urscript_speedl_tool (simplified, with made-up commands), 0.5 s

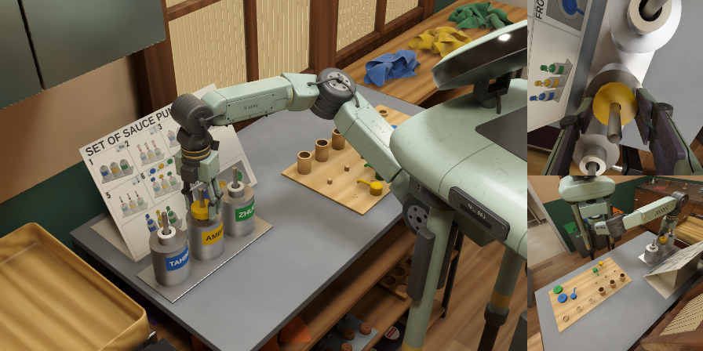R -165 896 1086, 0 100 0, 91 0 -41, 53. Base. Camera 1042, -2 60 80, 100 3 0

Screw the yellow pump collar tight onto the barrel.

speedl(in_tool([-0.003, 0.003, 0.001, -0.02, 0.00, 0.02]), a=5)
rq_move(111)
set_base([0.000, 0.000, 0.000])
